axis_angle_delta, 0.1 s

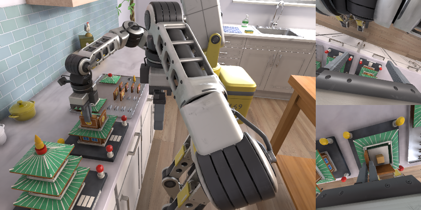R 458 74 1054, 0 0 -100, -13 -99 0, 6. L 200 259 1233, 0 0 -100, 0 100 0, 110. Base. Camera 206 669 1516, -1 -84 -55, -100 -2 4

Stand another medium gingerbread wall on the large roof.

right position: 0.0 0.0 -0.5; gripper: 0.7
base: 0.0 0.0 0.0
